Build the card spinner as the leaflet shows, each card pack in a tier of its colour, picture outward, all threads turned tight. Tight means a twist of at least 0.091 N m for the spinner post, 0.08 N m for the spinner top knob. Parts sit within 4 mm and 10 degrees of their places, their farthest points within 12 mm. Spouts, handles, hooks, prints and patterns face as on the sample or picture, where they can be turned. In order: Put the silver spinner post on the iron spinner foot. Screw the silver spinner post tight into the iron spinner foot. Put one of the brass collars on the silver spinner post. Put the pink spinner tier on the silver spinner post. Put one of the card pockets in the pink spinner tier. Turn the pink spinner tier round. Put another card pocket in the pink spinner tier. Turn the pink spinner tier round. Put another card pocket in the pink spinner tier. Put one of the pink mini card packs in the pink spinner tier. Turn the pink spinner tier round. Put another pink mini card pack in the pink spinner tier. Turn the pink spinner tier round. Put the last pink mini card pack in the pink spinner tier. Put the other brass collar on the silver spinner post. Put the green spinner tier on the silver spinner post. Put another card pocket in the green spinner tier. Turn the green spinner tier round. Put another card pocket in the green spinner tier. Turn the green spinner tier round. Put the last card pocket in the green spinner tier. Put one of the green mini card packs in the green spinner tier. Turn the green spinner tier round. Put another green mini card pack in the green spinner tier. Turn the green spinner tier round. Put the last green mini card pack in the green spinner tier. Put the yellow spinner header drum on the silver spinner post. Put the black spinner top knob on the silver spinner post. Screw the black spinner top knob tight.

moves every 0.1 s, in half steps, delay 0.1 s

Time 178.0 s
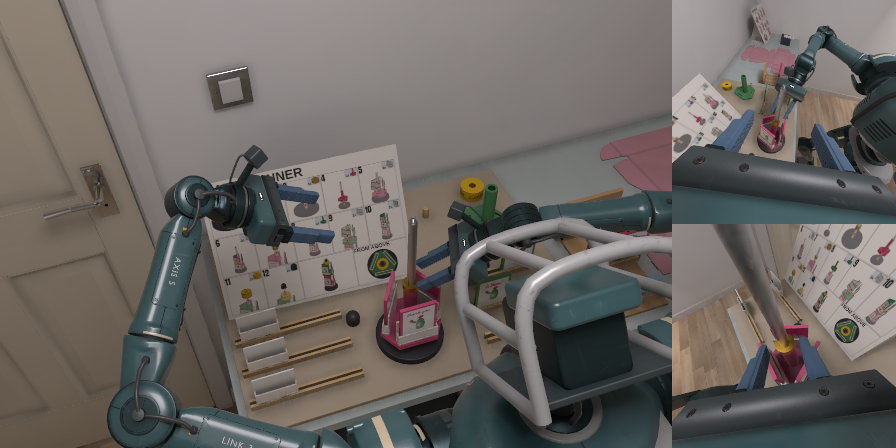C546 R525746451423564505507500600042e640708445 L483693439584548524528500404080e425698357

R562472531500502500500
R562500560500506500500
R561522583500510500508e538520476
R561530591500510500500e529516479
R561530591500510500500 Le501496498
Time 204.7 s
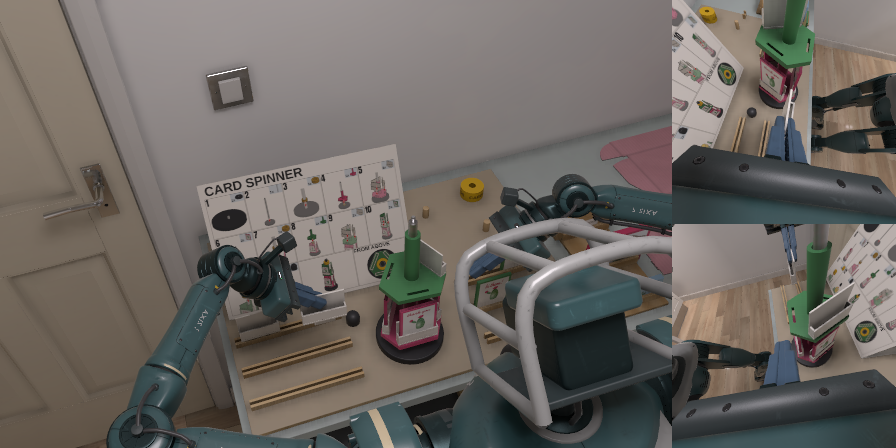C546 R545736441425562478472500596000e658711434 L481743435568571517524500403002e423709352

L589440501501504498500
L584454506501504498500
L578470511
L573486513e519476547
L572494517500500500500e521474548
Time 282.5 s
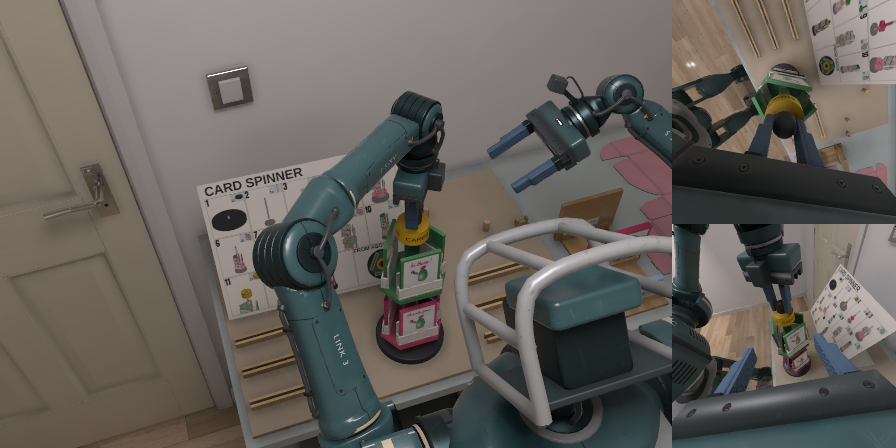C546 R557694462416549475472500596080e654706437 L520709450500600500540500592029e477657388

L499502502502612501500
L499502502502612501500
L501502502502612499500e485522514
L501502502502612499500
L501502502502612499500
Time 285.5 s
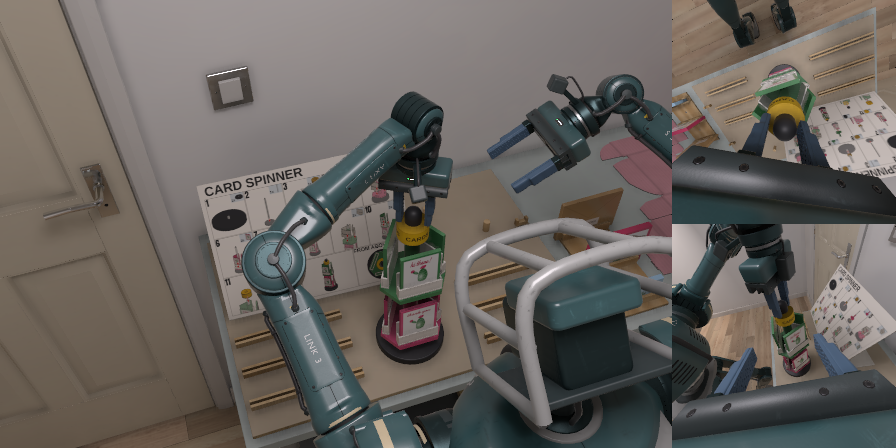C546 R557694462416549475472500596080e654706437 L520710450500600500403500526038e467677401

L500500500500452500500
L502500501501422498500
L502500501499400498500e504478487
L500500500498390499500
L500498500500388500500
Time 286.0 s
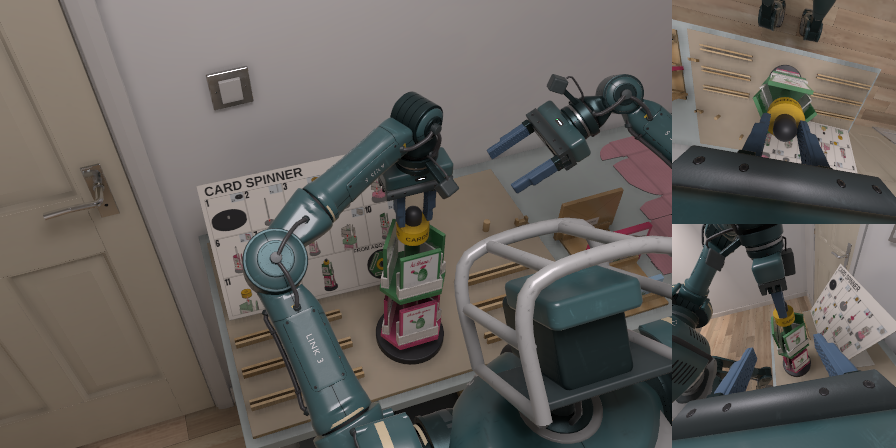C546 R557694462416549475472500596080e654706437 L520710450500600500407500463038e467674399

L500500500500388500500
L500500500499388498500e506476485
L500500500501388498500
L500498500500388500500
L500500500498388499500
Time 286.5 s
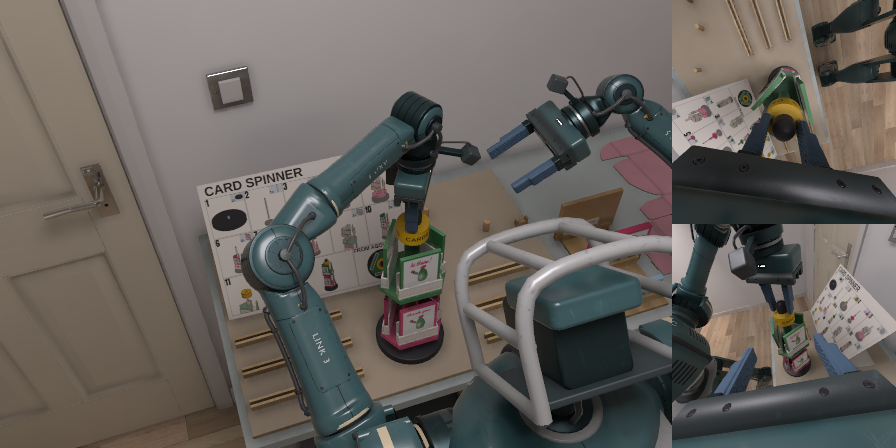C546 R557694462416549475472500596080e654706437 L520710450500600500485500401038e469668395

L500500500498388499500e513476483
L500500500500388500500
L502498499500388500500
L501500498501388498500e518474480
L500500500500388500500
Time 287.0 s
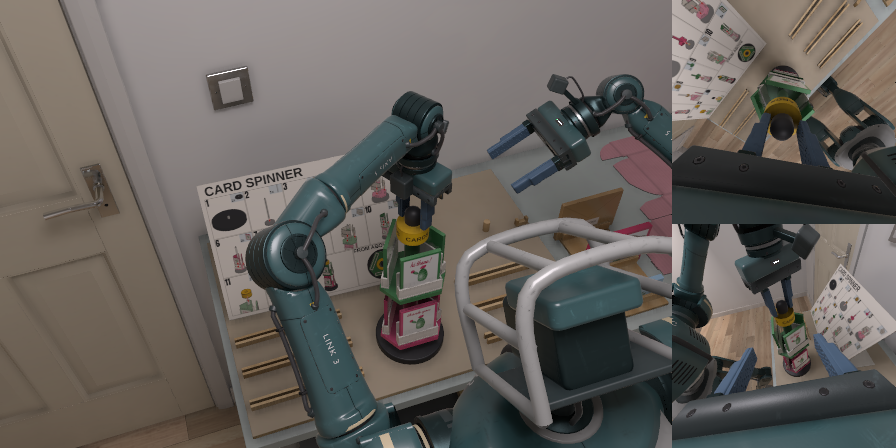C546 R557694462416549475472500596080e654706437 L520710450500600500578500437038e473662392

L500500500498388499500
L502500501498388499500
L500500500500388500500e527474481
L500500500500388500500
L500500500500388500500e514486489
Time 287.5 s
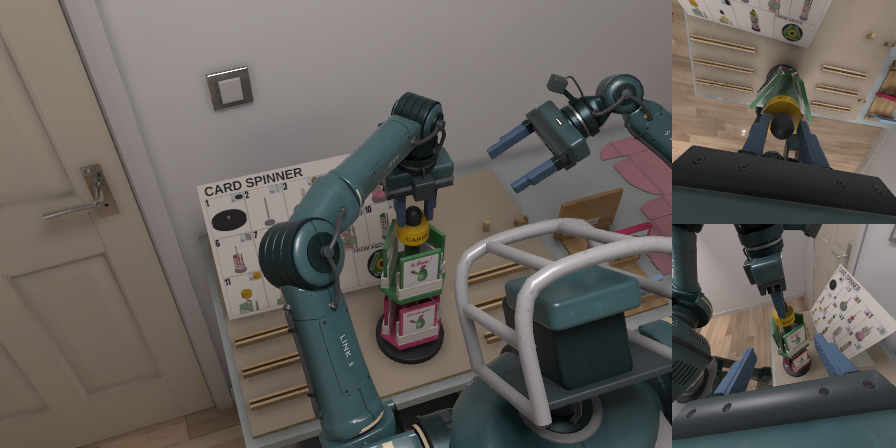C546 R557694462416549475472500596080e654706437 L520710450500600500593500536038e479655387

L500500500500388500500e501498498
L500500500499388498500e498502501
L500500500499388498500e500500500
L500500500498388499500e502500499
L500500500500392500500e499502502
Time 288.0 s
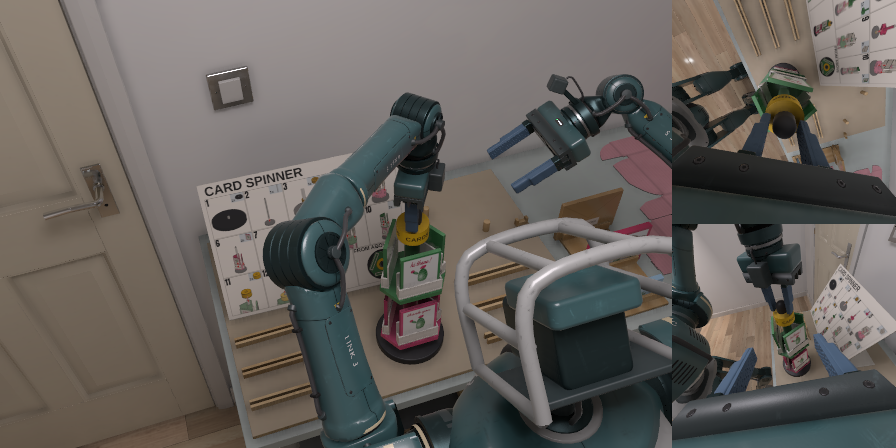C546 R557694462416549475472500596080e654706437 L520710450500600500517500599038e481654385

L500500500500410500500
L500500500498434499462
L500500500500466500500
L500500500500488500500
hold
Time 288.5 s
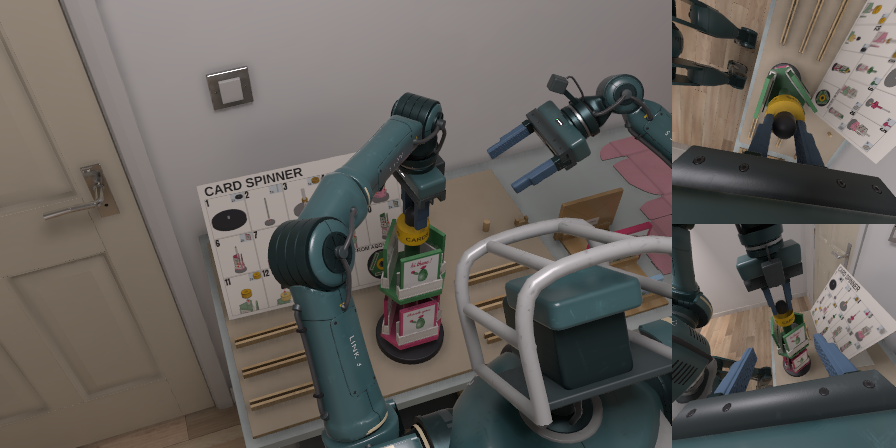C546 R557694462416549475472500596080e654706437 L520710450500600500457500590029e482653385

L501500498500506500500
L501500498500526500500
L501500498500550500500
L501500498500578500500
L501500498502600501500
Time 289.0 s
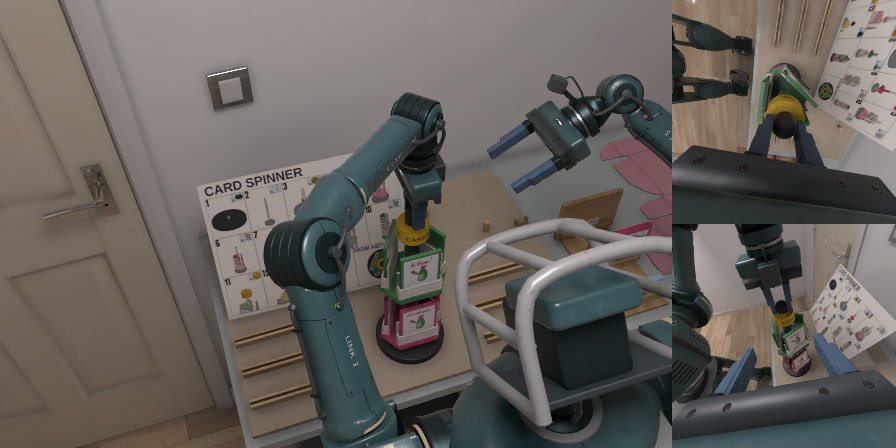C546 R557694462416549475472500596080e654706437 L520710450500600500481500598029e481654385

L500500500502610501500
L500500500502612501500
L500500500502612501500
L499500502502612501500
L499500502502612501500e483520514
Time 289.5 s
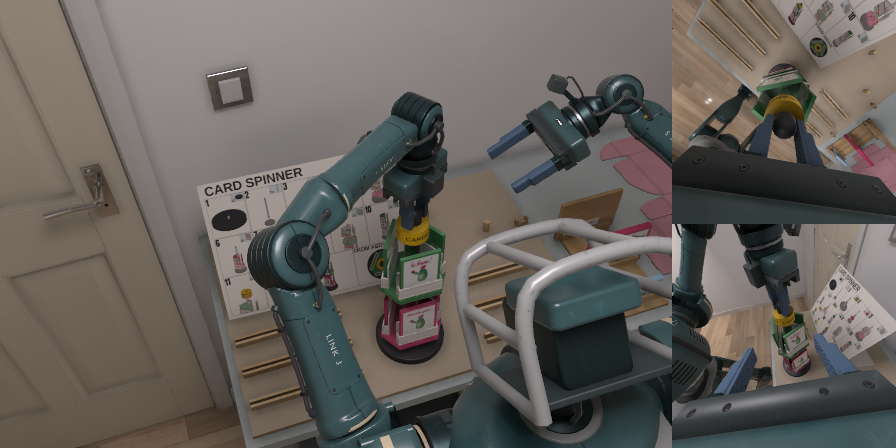C546 R557694462416549475472500596080e654706437 L520710450500600499574501568029e474660391

L499500502502612499500
L501500502502612499500
L501500502502612499500
L503500503502612499500
L503500503502612499500e492520512
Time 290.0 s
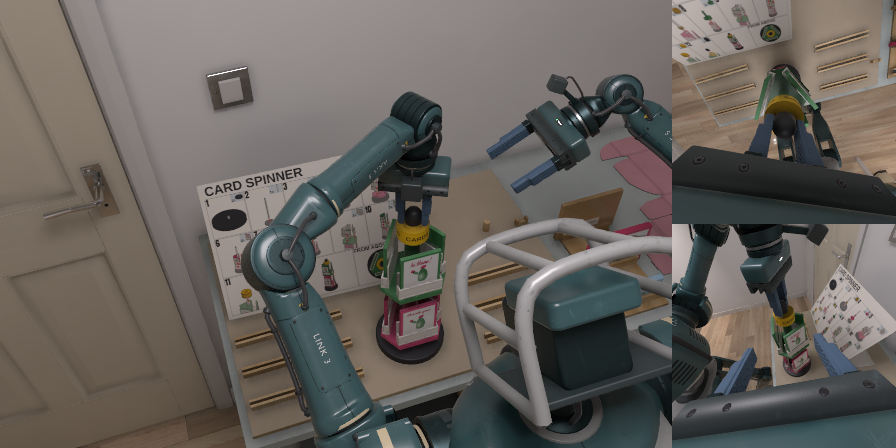C546 R557694462416549475472500596080e654706437 L520710450500600499596500471029e470667395

L503500503502612499500
L504500501502612499500
L504500501502612499500
L506500502502614501500
L506500502502614501500e499516510
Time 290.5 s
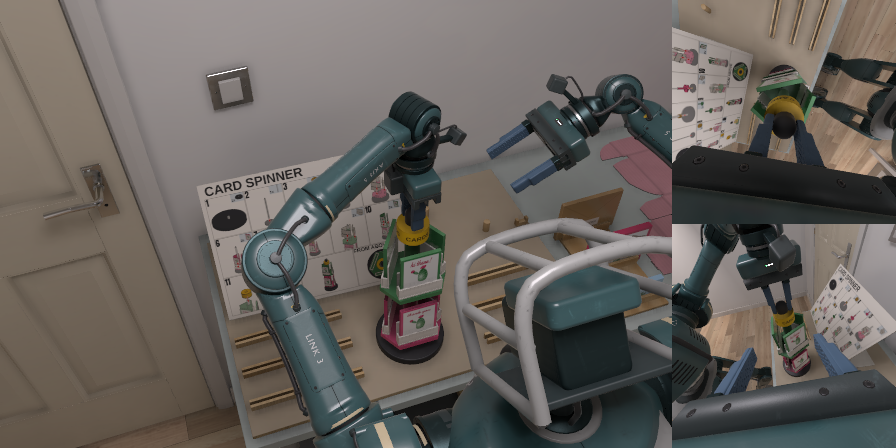C546 R557694462416549475472500596080e654706437 L520710450500600500524500403029e467673399

L506500500502612501500e499504502
L506500500502612501500e500498500
L506500500502614501500e499500502
L505500497501614498500e499498498
L505500497501614498500
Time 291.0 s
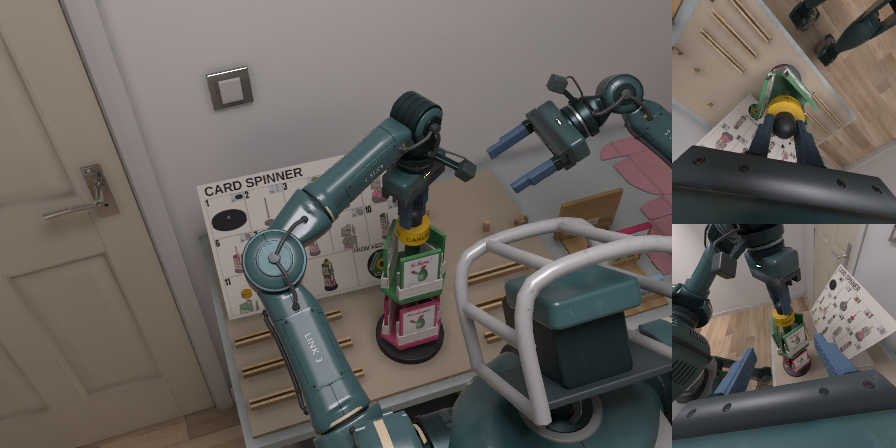C546 R557694462416549475472500596080e654706437 L520710451499600500428499431029e467675400

L505500497500612500500e501498498
L505500497500608500500
L504500495500590500500e498504501
L503500497500566500500
L501500496500536500500
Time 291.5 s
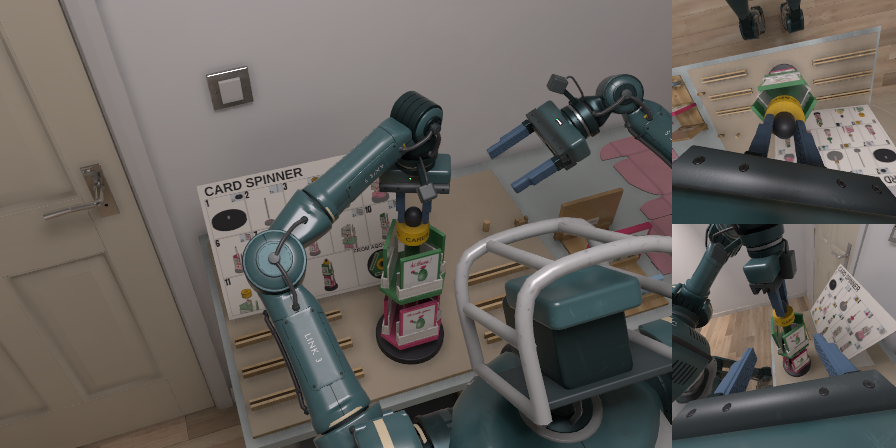C546 R557694462416549475472500596080e654706437 L520710451500600500401500516029e467676401

hold
L501500496500502500500
hold
L501500496500500500510
L501500496500500500509
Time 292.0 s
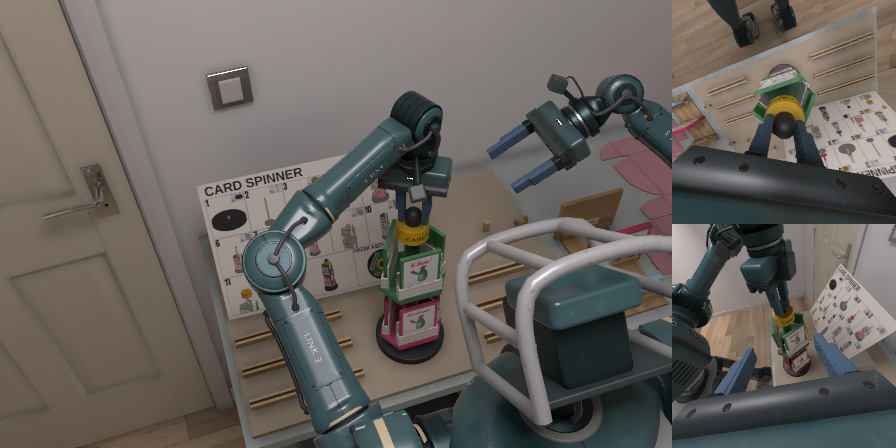C546 R557694462416549475472500596080e654706437 L520710451500600500404500526030e467677401

hold
hold
L500500500500494500500
L500500500500476500500
L500500500500452500500
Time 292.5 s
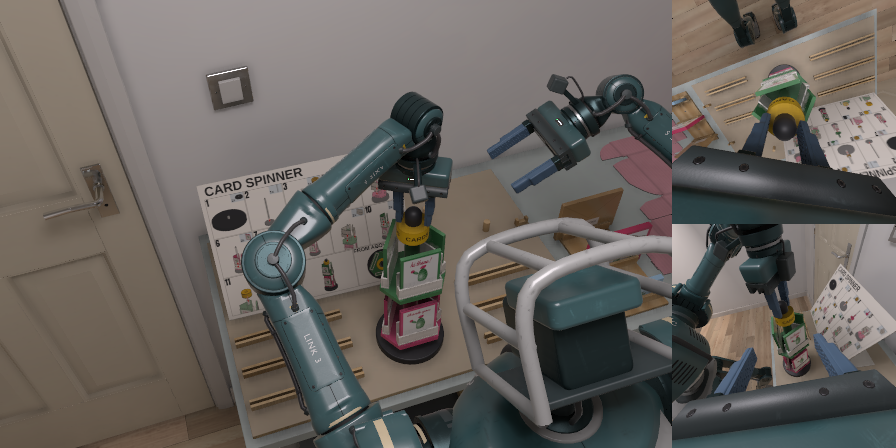C546 R557694462416549475472500596080e654706437 L520710450500600500403500523038e467677401

L502500501500424500500
L502500501501400498500e504478487
L500500500501390498500
L499500498498388499500
L500500500498388499500e508478488
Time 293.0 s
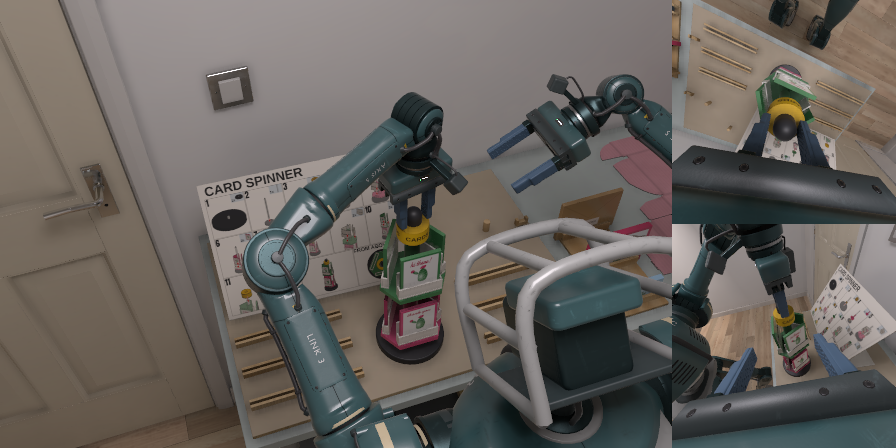C546 R557694462416549475472500596080e654706437 L520710450500600500417500445038e468673398

L502500501500388500500
L500498500501388498500
L500500500501388498500e509476484
L500500500498388499500
L501500498498388499500
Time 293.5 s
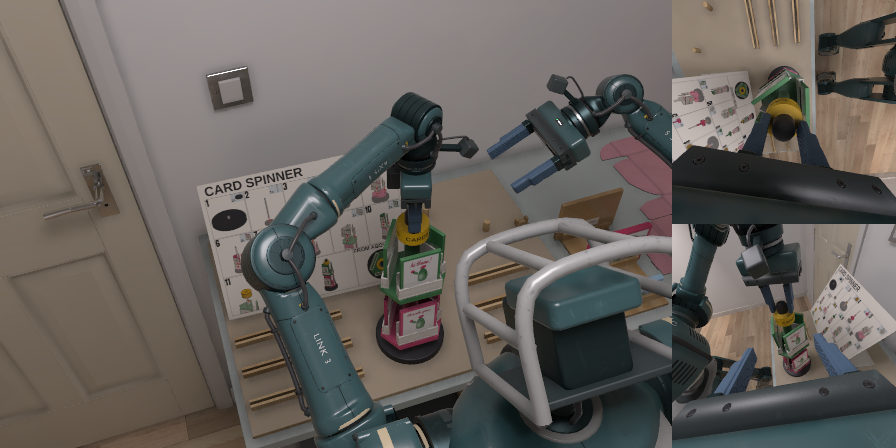C546 R557694462416549475472500596080e654706437 L520710450500600500506500400038e470667395

L500500500500388500500e514474481
L500500500500388500500
L502498501500388500500
L500500500501388498500e520476483
L500500500501390498500
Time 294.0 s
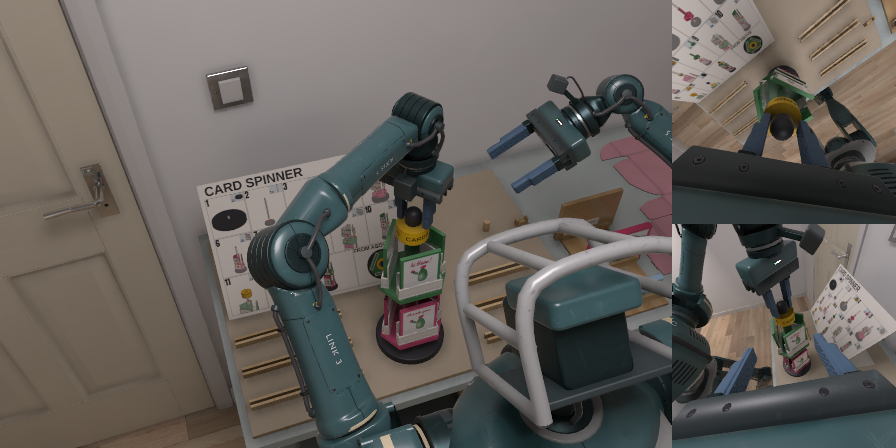C546 R557694462416549475472500596080e654706437 L520710450500600500589500454038e474660391

L500500500498390499500
L500500500498388499500e528476483
L500500500500388500500
L500498500500388500500e515486490
L500500500498388499500e502498501
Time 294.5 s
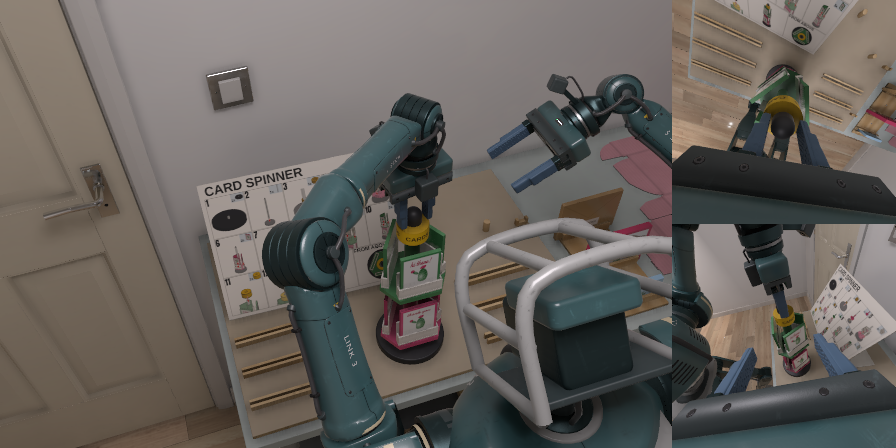C546 R557694462416549475472500596080e654706437 L520710450500600500585500553038e480654386

L500502500498388499500e497502503
L500500500500388500500e498502499
L500500500500388500500e501500498
L500500500499392498500e498502499
L500500500499412498500
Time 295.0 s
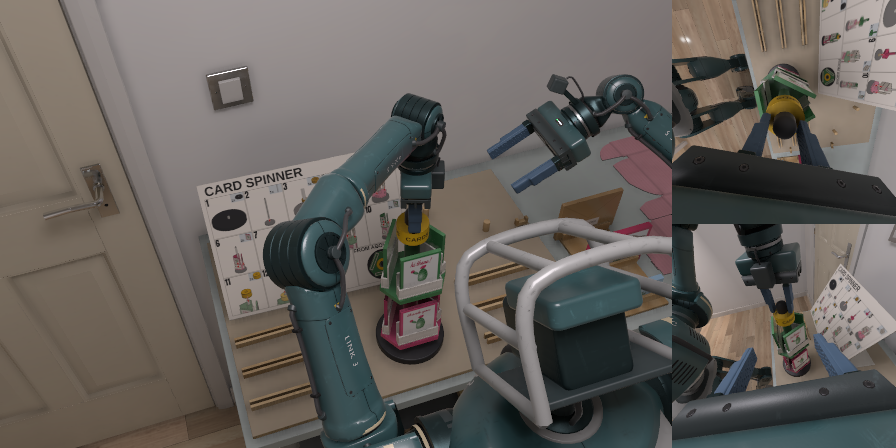C546 R557694462416549475472500596080e654706437 L520710450500600500497500600038e481654385

L500500500500436500497
L502498501499464502500
L502498501500488500500
L498500499500500500497
L498502499
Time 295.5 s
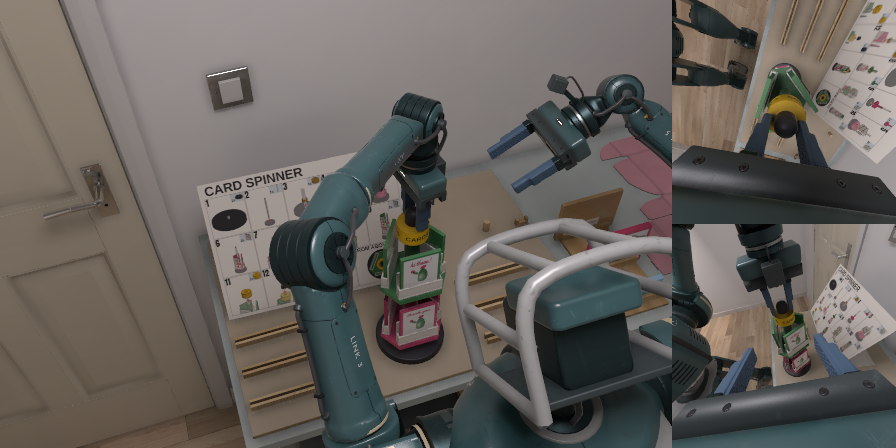C546 R557694462416549475472500596080e654706437 L520710450500600500458500591032e483653385

L500500500500500500497
hold
L501500498500500500497
hold
hold
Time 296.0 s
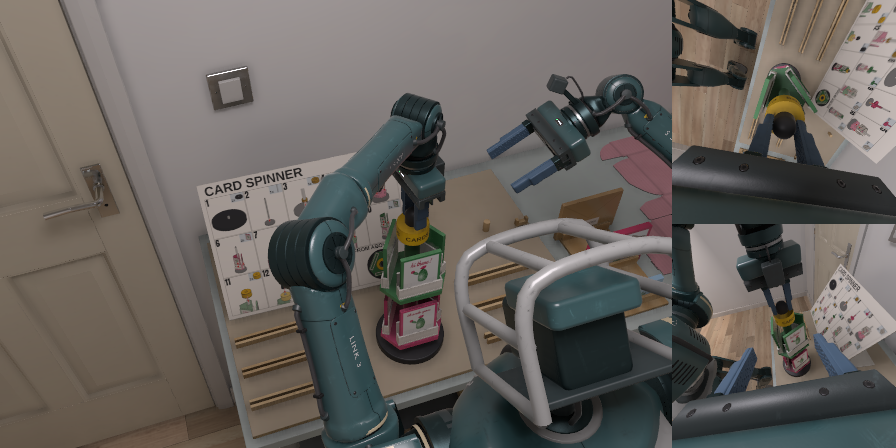C546 R557694462416549475472500596080e654706437 L520710450500600500458500591029e482653384

L501500498500504500500
L501500498500524500497
L501500498500548500500
L501500498500578500500
L501500498500600500500
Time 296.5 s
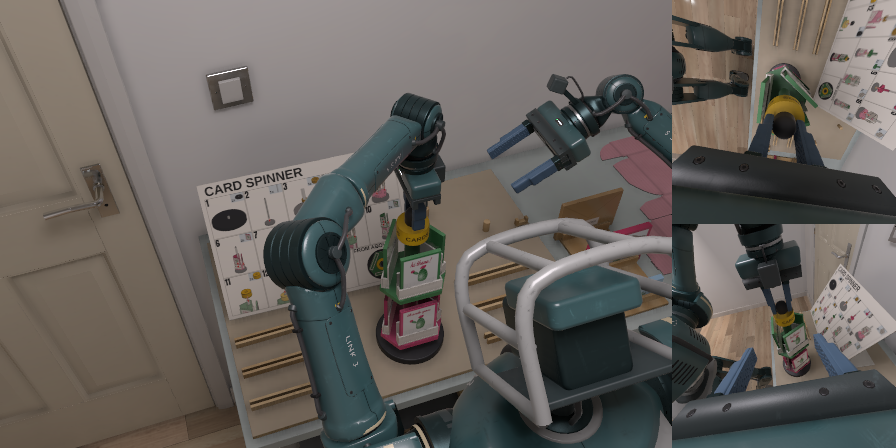C546 R557694462416549475472500596080e654706437 L520710450500600500482500598029e481654385

L500500500502610501500
L500500500502612501500
L500502500502612501500
L500502500502612501500
L500502500502612501500
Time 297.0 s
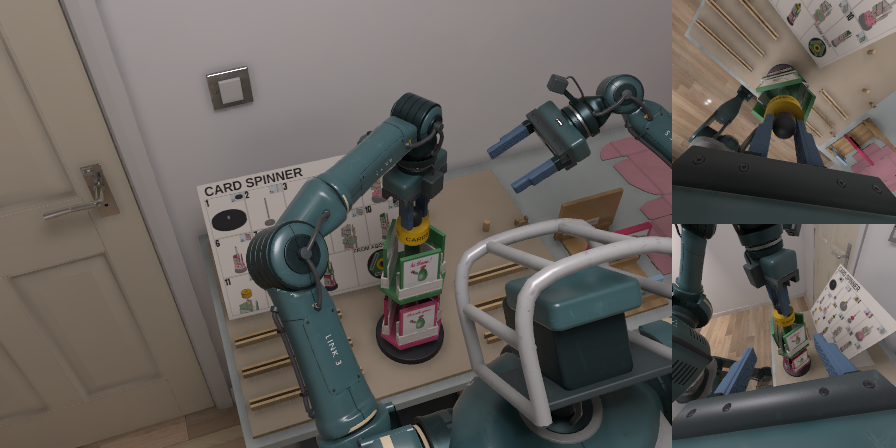C546 R557694462416549475472500596080e654706437 L520710450500600500574500567029e474660390

L501502502500612500500
L501502502500612500500e489520516
L502502501502612501500
L502502501502612501500
L501502502500612500500
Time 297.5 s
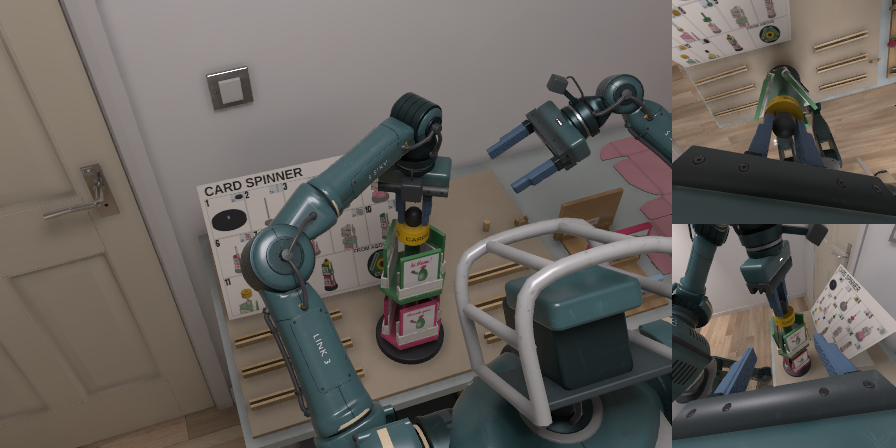C546 R557694462416549475472500596080e654706437 L520710450500600500595500470029e470667395

L504502501500612500500
L504502501502612501500e495520511
L504502501502612501500
L504502501500612500500
L504502501500612500500
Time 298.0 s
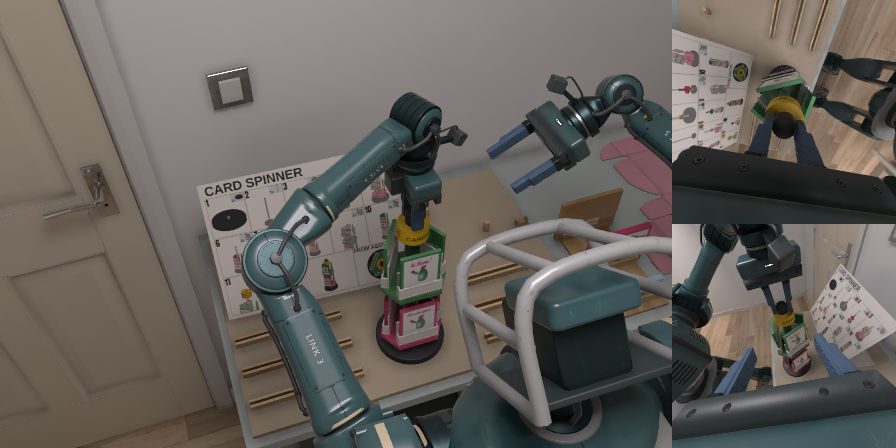C546 R557694462416549475472500596080e654706437 L520710450500600500523500403029e467673398

L504502499500612500500e499506504
L504502499500614500500e501496498
L504502499502614501500
L504502499502614501500e500500500
L502502501500612500507
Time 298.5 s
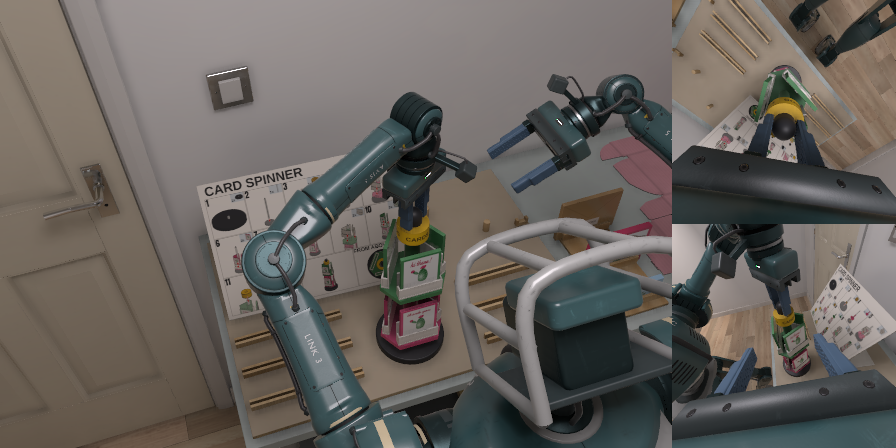C546 R557694462416549475472500596080e654706437 L520710450500600500428500431030e467676400

L502502501500612500500e501496498
L500502500502610501500
L502500501502590501500e498504501
L502500501500566500500
L502500501500536500500
